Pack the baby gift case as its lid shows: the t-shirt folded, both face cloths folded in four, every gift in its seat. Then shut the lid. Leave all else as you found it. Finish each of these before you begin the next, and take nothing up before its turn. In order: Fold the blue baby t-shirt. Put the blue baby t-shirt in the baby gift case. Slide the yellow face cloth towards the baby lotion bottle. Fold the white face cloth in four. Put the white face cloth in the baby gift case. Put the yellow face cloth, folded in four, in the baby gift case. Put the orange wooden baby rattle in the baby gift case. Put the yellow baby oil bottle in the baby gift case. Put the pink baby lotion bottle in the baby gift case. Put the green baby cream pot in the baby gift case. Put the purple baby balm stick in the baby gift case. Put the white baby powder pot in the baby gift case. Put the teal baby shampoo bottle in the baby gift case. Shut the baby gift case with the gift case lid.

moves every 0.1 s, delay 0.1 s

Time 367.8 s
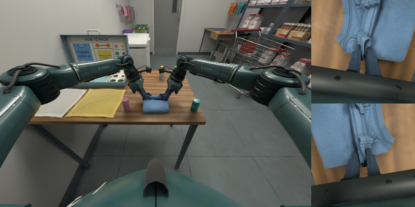C542 R514589370463593499500501600010e582534312 L490591370538593499500499400015e423533311 E500542

R499500504498499500511 L500500504499500500504
R500500506 L500499504499500500500
R500500507498500500500 L500499506498500500500
R500499509 L500500509
R501500510498500500500 L500500510499500500500
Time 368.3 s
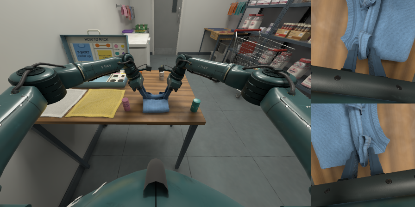C542 R514589373463593496500505600021e577535313 L490591373538593496500496400022e427534312 E500542

R501500510 L499500511498500500500
R501499509499500500500 L499499510
R501494508 L499494508
R502489506501500501503 L498488506502500499503
R503483504503500502500 L497483504504499498500
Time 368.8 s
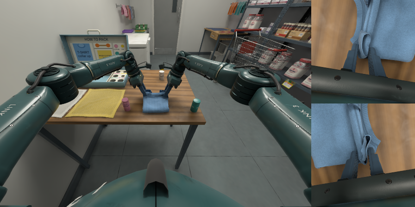C542 R515588378463592494500507600021e570536314 L489589378538592494500494400022e434535314 E500542

R504480503504500502505 L496481502504499498508
R505478499506500502500 L497482497506500499500
R508479495507500501500 L499486491508500500513
R511478489508500501500 L501492482511500500500
R512478484508500501500 L502496475513500500517
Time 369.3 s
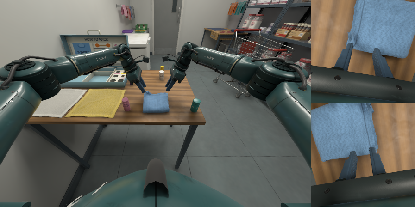C542 R518577377460592503499496600026e579531312 L488581376540592506500506400045e425530312 E500542

R514478482509500501500 L503498471514500501500
R514478481510500501503 L504498470514500501518
R514479481510500500500 L504499470515500501500
R513479481509500500500 L504498470514500501518e480487486
R513479482509499501500 L504498470514500501500e483488487
